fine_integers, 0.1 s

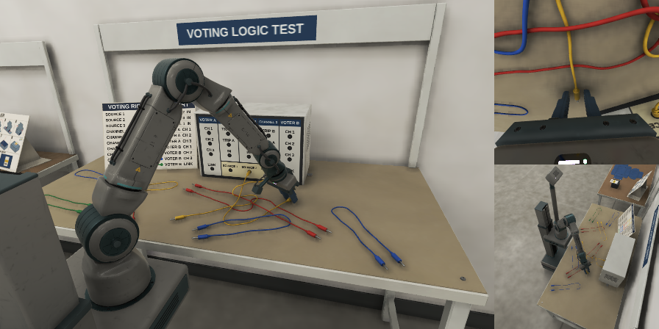R 535 -344 15, 42 -27 -86, 55 84 0, 27. Base. Camera -413 -493 544, 88 28 -39, 29 -96 -4
53493,-34444,1541,7498,25198,-1975,2723,0,0,0

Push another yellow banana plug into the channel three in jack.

53499,-34444,1236,7518,25213,-1960,2745,-4,0,-1
